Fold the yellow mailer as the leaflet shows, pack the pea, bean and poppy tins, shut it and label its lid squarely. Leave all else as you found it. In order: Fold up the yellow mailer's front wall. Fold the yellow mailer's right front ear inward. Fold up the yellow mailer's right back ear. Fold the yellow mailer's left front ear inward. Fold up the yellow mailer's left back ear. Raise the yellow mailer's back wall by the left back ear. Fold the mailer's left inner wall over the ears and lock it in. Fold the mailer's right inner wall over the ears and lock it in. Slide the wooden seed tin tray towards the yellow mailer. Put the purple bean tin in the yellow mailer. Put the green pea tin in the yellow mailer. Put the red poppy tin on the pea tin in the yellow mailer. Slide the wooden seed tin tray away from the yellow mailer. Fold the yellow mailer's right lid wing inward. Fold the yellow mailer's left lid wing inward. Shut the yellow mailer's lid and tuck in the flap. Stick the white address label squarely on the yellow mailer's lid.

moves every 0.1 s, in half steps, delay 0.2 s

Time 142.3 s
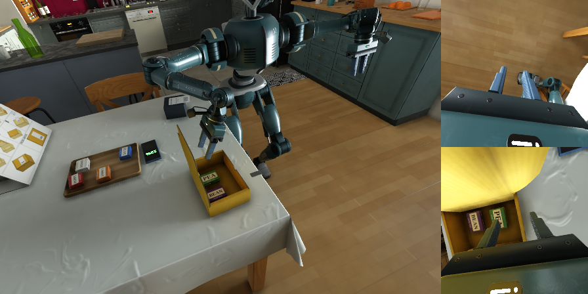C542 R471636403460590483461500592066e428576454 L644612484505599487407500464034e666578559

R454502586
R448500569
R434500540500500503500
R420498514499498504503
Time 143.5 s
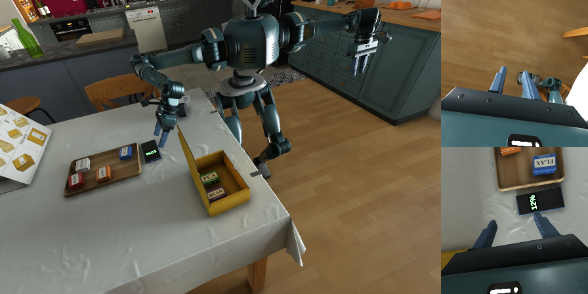C542 R420634418454586477456500590077e406584495 L644612484505599487407500464034e666577559

R402494470496496504500
R401494472495496506500
R403496473496496507500e500504503
R402494470496496507504e501506493
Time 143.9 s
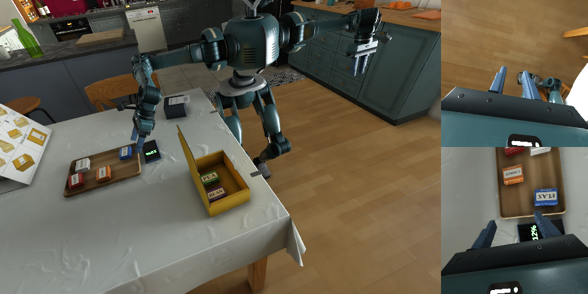C542 R398633411451583474454500589080e405584498 L644612484505599487407500464034e666577559

R404494469496496507500
R404496469496496507500
R402496470496496504500
R402496470495496506503
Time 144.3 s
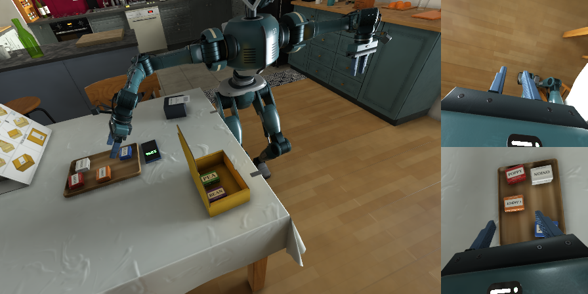C542 R376632405447580471452500588084e405584496 L644612484505599487407500464034e666578559

R408500470496498507500
R418510471497498506500
R440532477496496504500
R463548485
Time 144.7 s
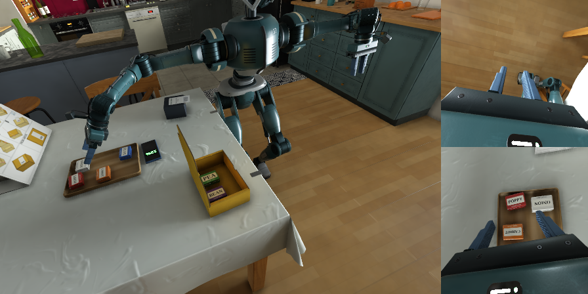C542 R355632399445577468450500586087e407582487 L644612484505599487407500464034e666578559

R481536491
hold
hold
hold
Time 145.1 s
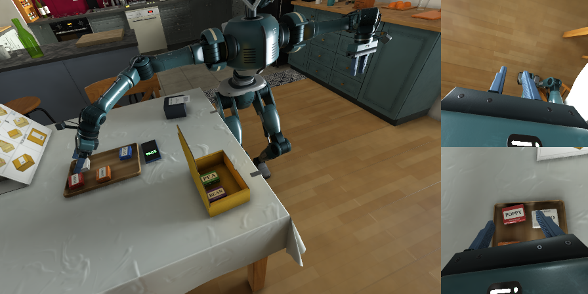C542 R347640397444576466448500586087e409582482 L644612484505599487407500464034e666578559

R490526488500500500493
R478550477500500500488
R476552476
R481544480500502500500
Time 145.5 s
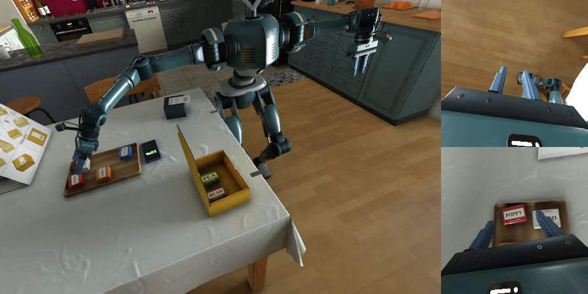C542 R346644395444576466448500586080e412583475 L644612484505599487407500464034e666578559

R490540488
R498536496
R500520500
R500506500
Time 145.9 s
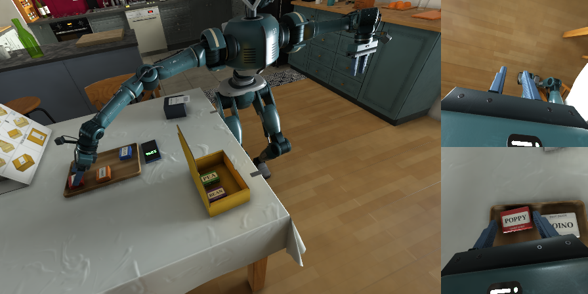C542 R342654391444576467449500586075e419589464 L644612484505599487407500464034e666578559

R500500500
hold
R500500500500500500460
R500500500499500501460
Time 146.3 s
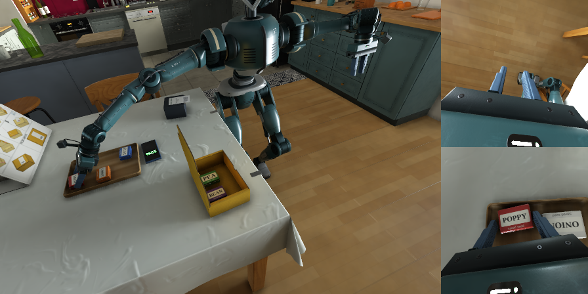C542 R342655391444576467449500586075e420590464 L644612484505599487407500464034e666578559

R500500500500500500460
R500500500500500500490
R500500500500500500490
R500500500500500500490
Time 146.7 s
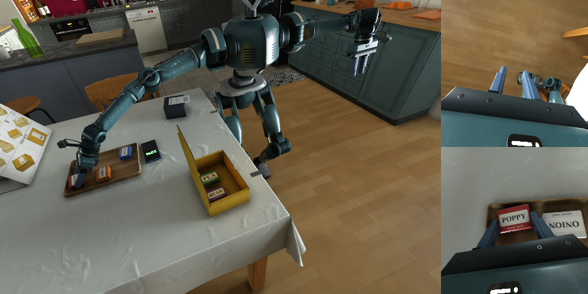C542 R342655392444576467449500586065e420590464 L644612484505599487407500464034e666578559

hold
hold
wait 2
R501458501
R506418503
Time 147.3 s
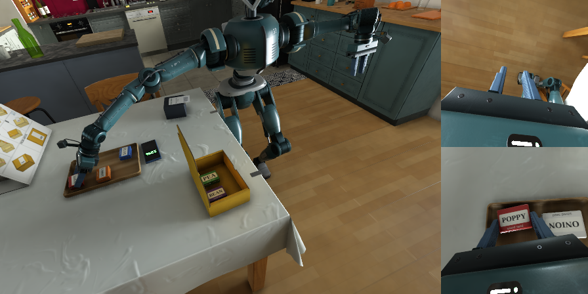C542 R342655392444576467449500586065e420590464 L644612484505599487407500464034e666578559

R522418509
R542442514
R566468520500502500500
R586486527500504500500
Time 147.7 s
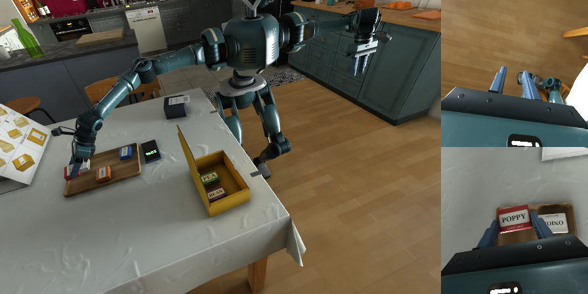C542 R347640393444575467449500586065e411582477 L644612484505599487407500464034e666578559

R595494530
R598498530501502499500
R599500531501504499500
R601500532
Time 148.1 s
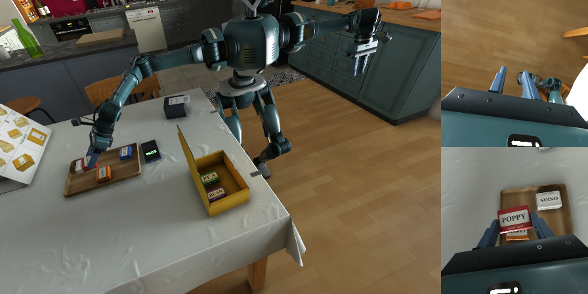C542 R367637399443575467451500587065e406583491 L644612484505599487407500464034e666578559

R601502532503504500500
R599502531
R601502532501504499500
R599502534501504499500
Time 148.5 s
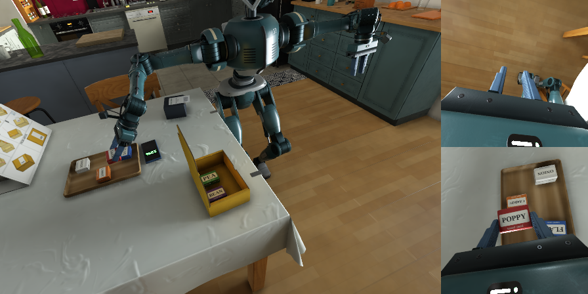C542 R389636406442575469453500588065e405583496 L644612484505599487407500464034e666578559

R601502532
R602502531503502500500
R601502532503504500500
R601502532501504499500
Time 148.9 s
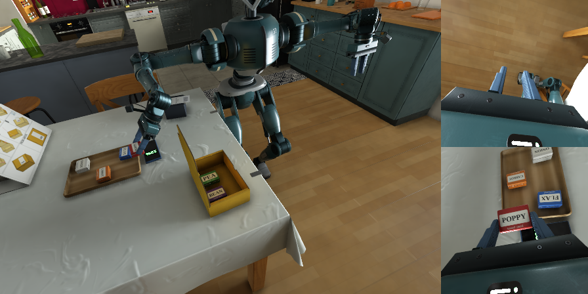C542 R411636413441575470455501589065e406582494 L644612484505599487407500464034e666578559

R601504532501504499500
R599504534504504498500
R599502534
R601502532503502500500
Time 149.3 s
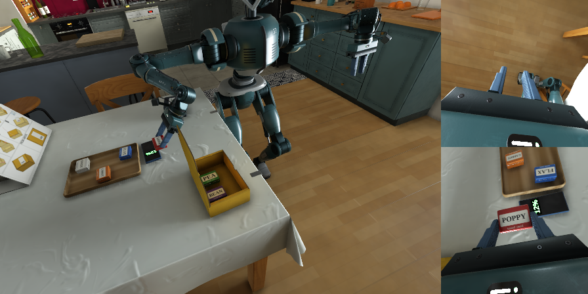C542 R432636420440575472458501591065e408582484 L644612484505599487407500464034e666578559

R601502532503504500500e543490415 Le499500501
R597502527
R586502503501502499500
R574502475
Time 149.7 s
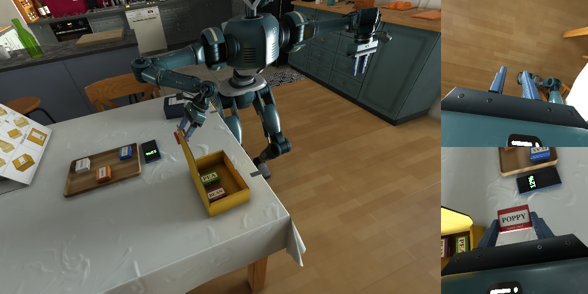C542 R454635427440575473460500592065e417580466 L644612484505599487407500464034e666578559

R558500445
R547500419
R541500408500500500500e560476449 Le499500501
R540500406e563472452
